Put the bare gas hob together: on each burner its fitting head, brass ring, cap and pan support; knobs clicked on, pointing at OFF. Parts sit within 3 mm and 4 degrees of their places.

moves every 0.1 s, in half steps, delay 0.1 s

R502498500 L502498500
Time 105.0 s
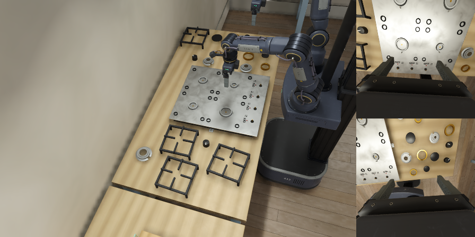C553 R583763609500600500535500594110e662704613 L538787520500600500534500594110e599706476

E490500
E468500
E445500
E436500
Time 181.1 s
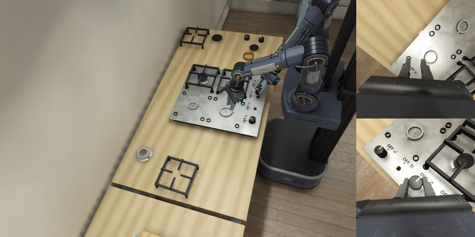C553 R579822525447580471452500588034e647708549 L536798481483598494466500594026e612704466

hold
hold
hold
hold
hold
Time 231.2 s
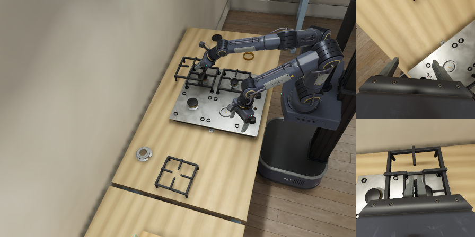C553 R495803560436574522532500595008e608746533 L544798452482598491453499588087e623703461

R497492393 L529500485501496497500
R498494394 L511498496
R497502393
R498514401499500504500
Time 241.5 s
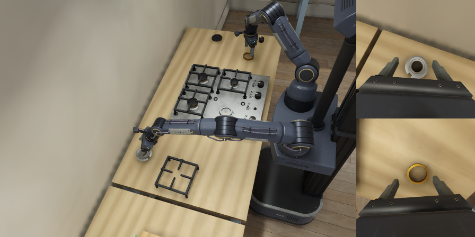C553 R581832621500600500480500598088e593724561 L416824444440580504506500600087e525757422

hold
hold
hold
hold
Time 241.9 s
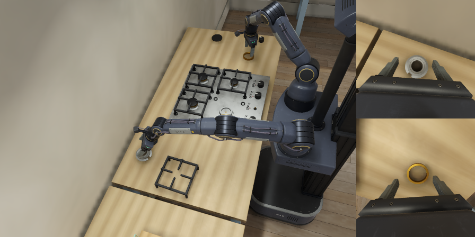C553 R581832621500600500480500598088e593724560 L416823444440580503506500600087e525757422

hold
hold
L501520508
L499544517500502500500
L501558515
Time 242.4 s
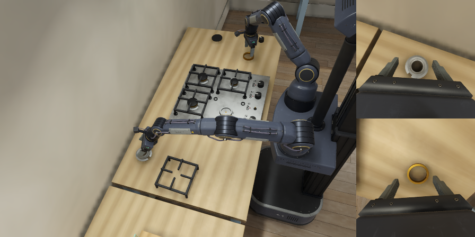C553 R581832621500600500480500598088e593724560 L416825444440580503506500600087e525758422

L501558504
L504548499
L503534497
L501522497
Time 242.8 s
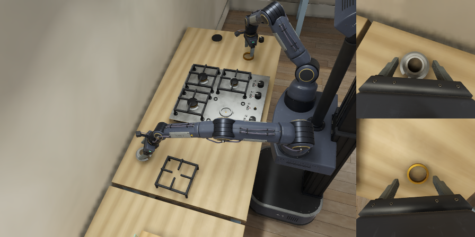C553 R581832621500600500480500598088e593724560 L416837446440580504507500600087e523765424

L502516499
L503508501
hold
hold
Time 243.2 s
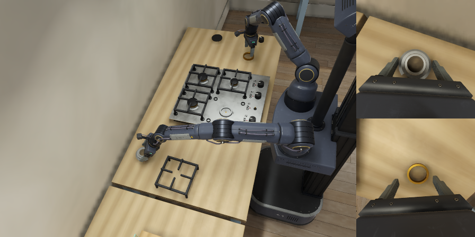C553 R581832621500600500480500598088e593724560 L416841446440580504507500600087e522767425

L504498499500500500469
hold
hold
hold
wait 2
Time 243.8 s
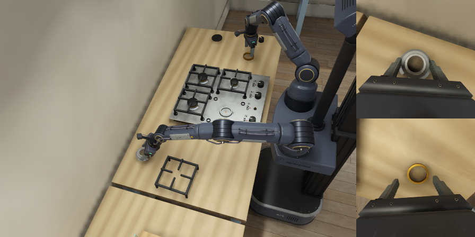C553 R581832621500600500480500598088e593724560 L416841446440580504506500600071e522767425

hold
hold
hold
L501498497
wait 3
L508466499502498499500
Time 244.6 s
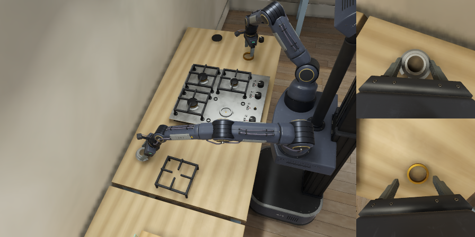C553 R581832621500600500480500598088e593724560 L416841446440580504507500600071e522767425

L516434503
L532416515500496500500
L552418525498492501500
L572424533498492501500
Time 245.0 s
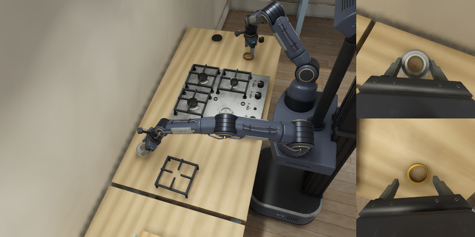C553 R581832620500600500480500598088e593724560 L419831447440580503505500600071e525757424

L587438539500492500500
L592454541500490500500
L599464545500490500500
L601474545500492500500e558434536
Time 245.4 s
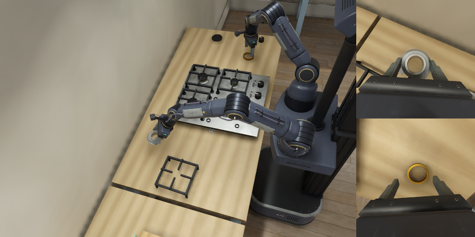C553 R581832621500600500480500598088e593724560 L439816457439579498497500600071e537735430

L601480545499492498500
L600486547499492498500
L602490548500492500500
L602496548500490500500
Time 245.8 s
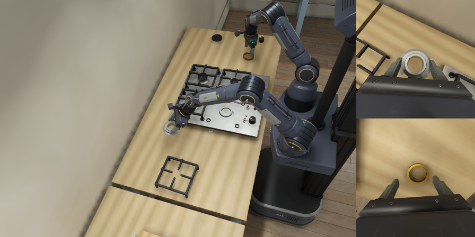C553 R581832621500600500480500598088e593724560 L458813466440580495492500600071e550721438

L604498548500490500500
L604498548500492500500
L602500547499492498500
L602502547499492498500
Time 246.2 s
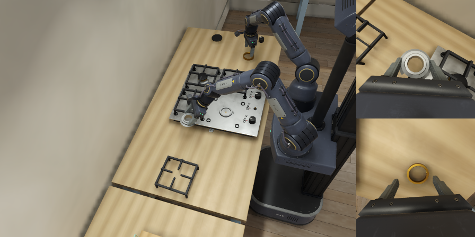C553 R581832621500600500480500598088e593724560 L480812476440580491485500599071e564714448

L604504548500492500500
L599504545500492500500
L602508547500490500500
L602512547500490500500e545500534
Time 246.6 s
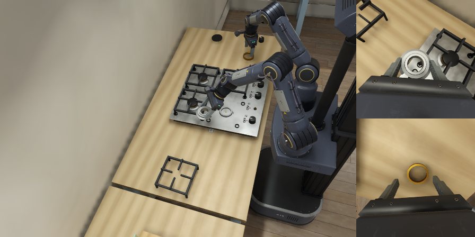C553 R581832621500600500480500598088e593724560 L504813488441580487478500598071e577711456

L599514543500492500500
L592520541499494498500
L581528536499494498500
L561536526500494500500
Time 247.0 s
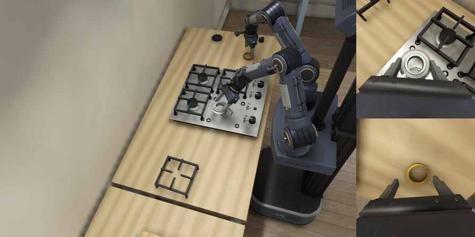C553 R581832621500600500480500598088e593724560 L523816497442580483473500596071e587711463

L539536515500494500500
L516522505
L506506500
hold
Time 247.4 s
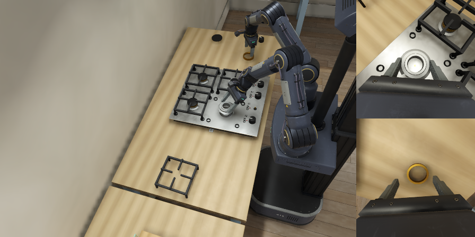C553 R581832621500600500480500598088e593724560 L532823501443580481469501595071e591715471

hold
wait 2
L499498498
hold
hold
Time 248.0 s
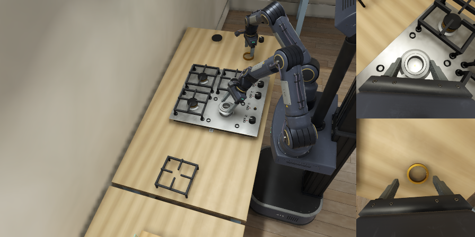C553 R581832621500600500480500598088e593724560 L532823501443580481469501595071e591715471

hold
R502532506 L501514496
R504564513 L501528496
R506560511 L499530498
R503532501 L502524499
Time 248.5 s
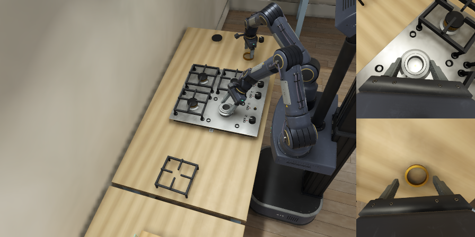C553 R581839622500600500480500598088e591728564 L531827501443580481469501595071e591717473

R501518496 L503518497503500501500
R501512497 L503512497
R502506499
hold
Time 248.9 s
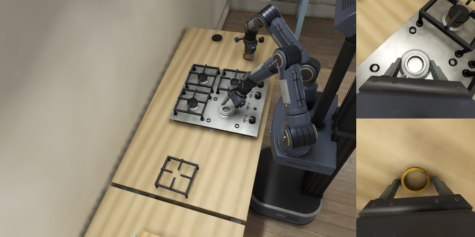C553 R582845623500600500480500598088e590732567 L532831501442580481469500595071e591719477

hold
R501498497500500500468 L499500498500500500517
hold
hold
hold
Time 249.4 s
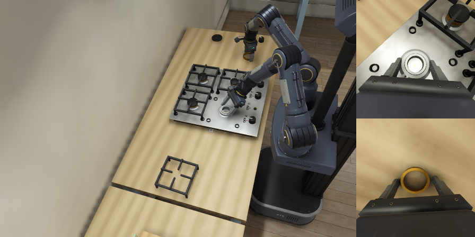C553 R582845623500600500480500598084e590732567 L532831501443580481469500595071e591719477

hold
hold
hold
hold
R500468494 L499472492
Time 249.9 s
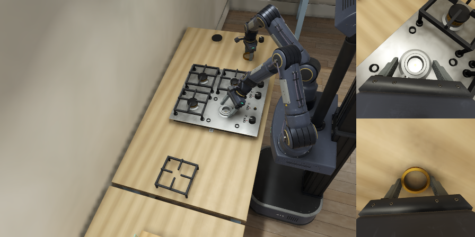C553 R582845623500600500480500598071e590732567 L531831501443580481469500595088e591719477

R496438487 L492450484502502499460
R491420472e510454455 L475458458503506495460
R485416454 L457476432503512489460
R475424437 L448492420504516486500
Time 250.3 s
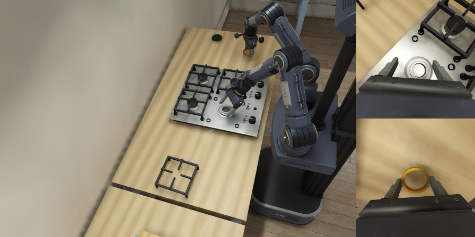C553 R580833619500600500480500598071e592725561 L528824495444581484473500596087e589714469

R473436425 L450498418505518484460
R470448415 L449500416503518484461
R466458408e515466432 L447500414503518484500
R464468402e511472431 L447500414503518484500
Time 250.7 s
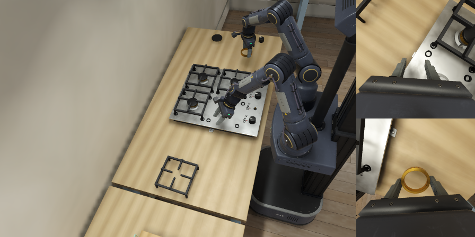C553 R573820602500600500480500598071e597714547 L516824477453588493486500599040e578708452

R461474401e512476435 L446500413501518483500
R464480402e510480440 L447500414501518483500
R463486401e508486441 L447500414501518483500
R463490401e504490442 L448500412499518484500
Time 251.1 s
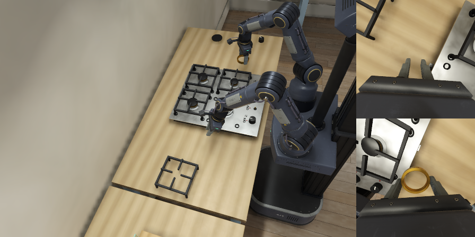C553 R565815581500600500480500598071e600708532 L504824459464593500499500600026e566709429

R461494401e502494442 L448502412499518484500
R461496401e500498443 L448502412499520484500
R462498399e500502441 L448500412499520484500
R463498401e498504444 L450500411497518484500
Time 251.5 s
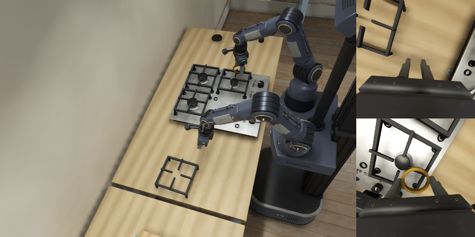C553 R556814560500600500480500598071e601707519 L492824440477597503513500599026e558714412

R463500401e495506445 L450500411497518484500
R462502403e493510446 L450500413495520485500
R462502403e493512446 L451500415495518485500
R463504401e492516444 L453500421495516485500
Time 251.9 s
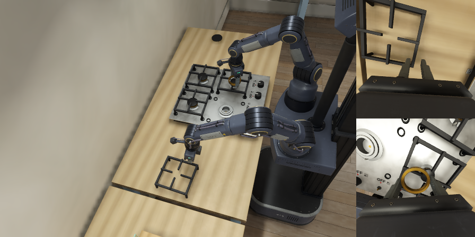C553 R548815538500600500480500598071e601708507 L481824421489599503526500596026e552722402

R464508404e491518446 L459500432496516487500
R465512406e488522449 L467500444495514491500
R465514406e486526450 L475498456496510493500
R467520414e482528453 L488498477
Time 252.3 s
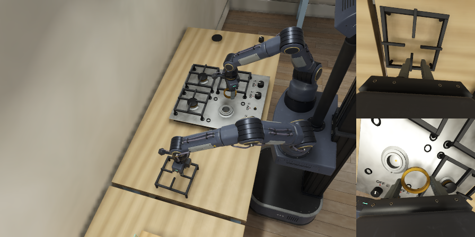C553 R539817517500600500480500598071e599712495 L472825407499600501536499593026e544731398

R471526425e480530458 L497498492
R481530447
R490532470 L503496501
R496522487
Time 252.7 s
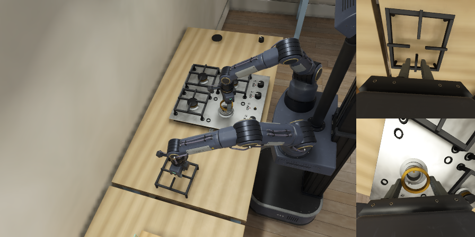C553 R534823502500600500480500598071e595718485 L471825405500600501537499593026e542733398

hold
R503498501
L503498501
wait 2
R503498503 L503498503
L504498505
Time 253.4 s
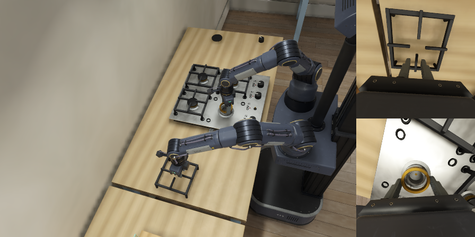C553 R533826501500600500480500598071e594719485 L471825405500600501537500593026e542733398

R503498503
hold
hold
R503506501
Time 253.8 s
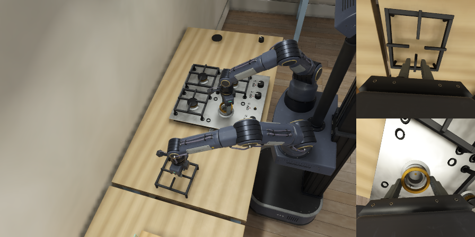C553 R533826502500600500480500598071e594719485 L471825405500600500537500593026e542733398

R503514501
R503518501
R503514501
R503508501
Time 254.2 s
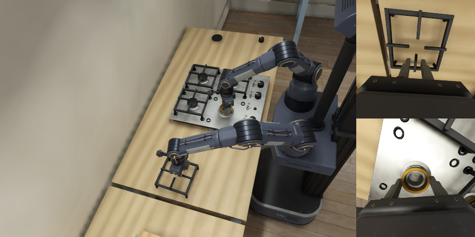C553 R533828502500600500480500598071e592720485 L471825405500600501537500593026e542733398

R503506501498500501517
R503504501
hold
hold
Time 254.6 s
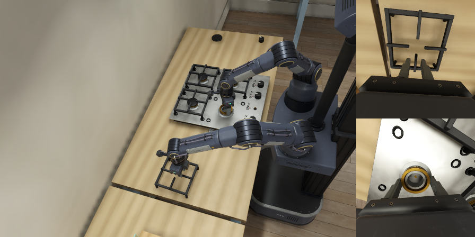C553 R533830502500600499480501598071e591721485 L471825405500600501537500593026e542733398

hold
hold
hold
hold
R503470509501504502503
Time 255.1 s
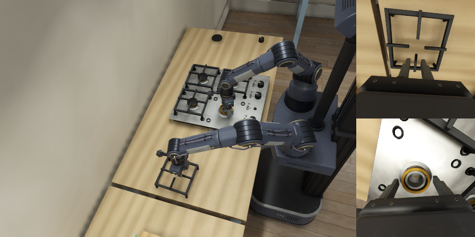C553 R533830502500600499480501598088e591721485 L471825405500600501537500593026e542733398

R501444523499506504500e528476508
R502438550499510509500 L503496501
R502450575499514511500
R502466594499518511500
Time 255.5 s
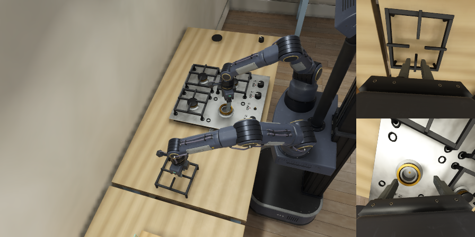C553 R533821507496600499484500599091e596716488 L471825405500600501537500593026e542733398

R500482603499518511500
R500492609500518513500e490488554
R500498609501518515500e488492552
R500498609501518515500e487496557
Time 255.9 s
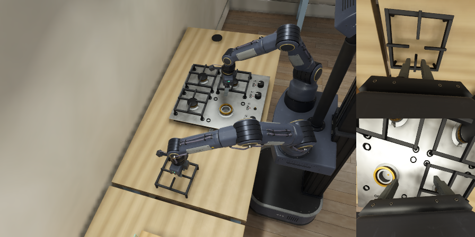C553 R533816532486599500499500600091e596712499 L471825405500600501537500593026e542733398

R502498607500518513500e488498559
R503498611500518513500e486500561
R501498611502518514500
R500498608502518514500
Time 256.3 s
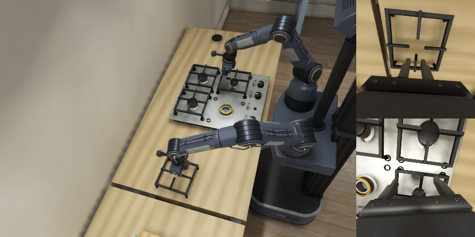C553 R533816555477597502513501599091e594711512 L471825405500600501537500593026e542733398

R500498609502518512500
R501498607504518511500
R501498607504518513500e488514552
R503498611504518513500
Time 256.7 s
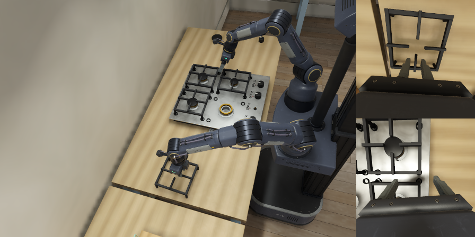C553 R532816579469595508526501597091e592712526 L471825405500600501537500593026e542733398

R501498611504518513500
R501498611506518513500
R502498609506518513500
R502500607506518511500e484530554
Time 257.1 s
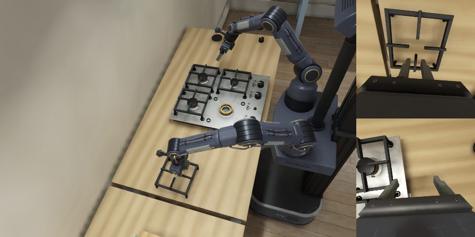C553 R532816603462591516539500592091e590716539 L471825405500600500537500593026e542733398

R502500607506518511500e481534552
R502502607506518513500e486538553
R505502610506518513500e487542555
R504504608508516512500
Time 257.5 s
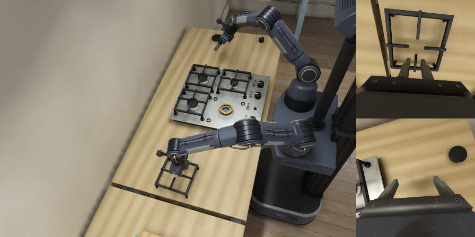C553 R532817624458587524550500587091e587723551 L471825405500600500537500593026e542733398

R502506609508518512500
R503508611508518510500
R502510607508518510500
R503516604510518511500
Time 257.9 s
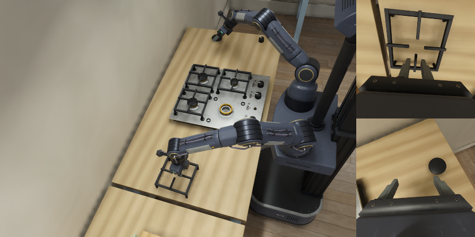C553 R533818651455582535562500579091e585734563 L471825406500600500537500593026e542733398

R504522602509518510500
R503528592509516510500e490580547
R501534580509514510500
R501538554506512506500
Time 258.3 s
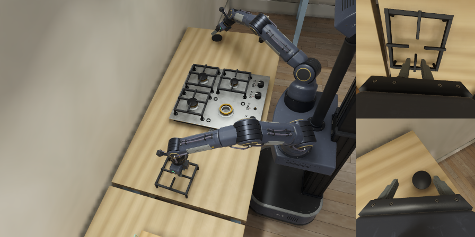C553 R533824672454576546571500570091e584749575 L471825406500600500537500593026e542733398

R502538533506510504500
R500524513503506503500
hold
hold
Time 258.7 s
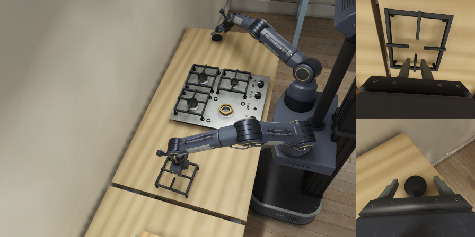C553 R533831679455573551575500566091e584759580 L471824406500600500537500593026e543733398

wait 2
R501498497
R501498496
hold
R501498496
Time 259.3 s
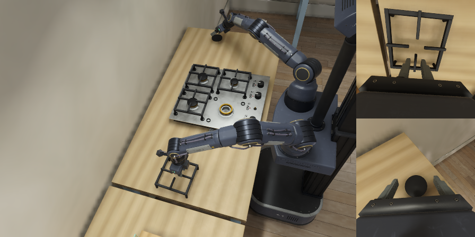C553 R533831678455573551575500566091e583759580 L471824406500600500537500593026e543733398

R501498497
hold
R502502499
R502528499
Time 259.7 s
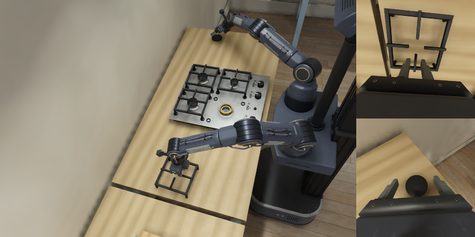C553 R533831678455573551575500566091e583759579 L471824406500600500537500593026e543733398

R499554498502500499500
R499552498
R502534499
R504522499
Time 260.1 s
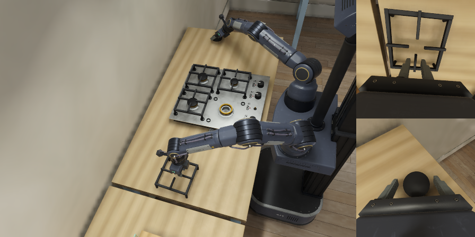C553 R532840678455573551575500566091e583764581 L471825406500600500537500593026e542733398

R502514499
R499506498
hold
hold
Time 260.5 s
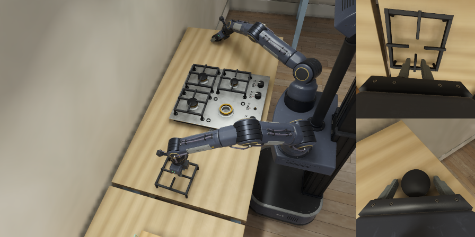C553 R532844678455573551575500566091e583766582 L471824406500600500537500593026e543733398

R502496499501500502468
hold
R504498499500500500500
hold
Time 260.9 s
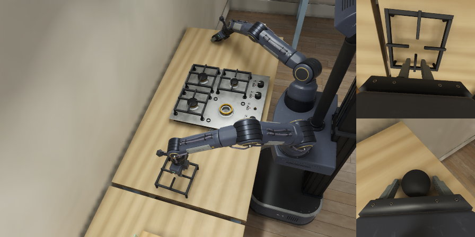C553 R532843678455573552575500566080e584766582 L471824406500600500537500593026e543733398

hold
hold
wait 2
R502468493500498500500
R501438483500494500500
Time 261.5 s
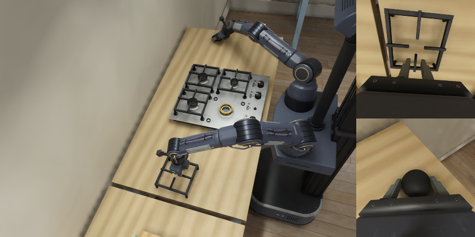C553 R533843678455573551575500566075e584766582 L471825406500600500537500593026e543733398

R499416465500488500500e502428474
R500414443500486500500
R500422422500484500500
R499434408500482500500
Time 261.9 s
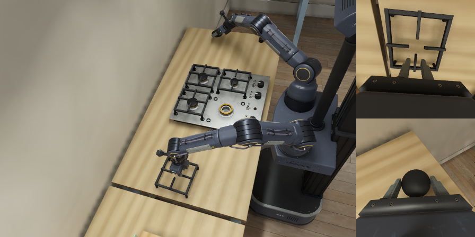C553 R532826669451573547569500572075e585751577 L471824406500600500537500593026e543733398

R501450401500482500500
R500458392500482500500
R499466389500480500500e537430458
R499472389500480500500
